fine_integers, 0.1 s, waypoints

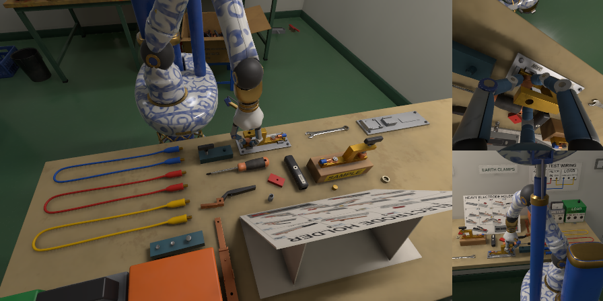R 361 251 37, 0 10 -100, 0 100 10, 14, tips 0 -17 145, 13 7 145, -13 7 146. Base. Camera 812 68 583, -61 14 -78, 22 98 1
36058,25124,3707,70,31341,1555,1439,0,-1657,14524,1276,712,14532,-1257,704,14590,0,0,0

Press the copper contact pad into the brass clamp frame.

36058,25124,2507,54,31370,1554,1557,0,816,13143,-1630,-976,12231,1839,-1088,12091,37,-42,11
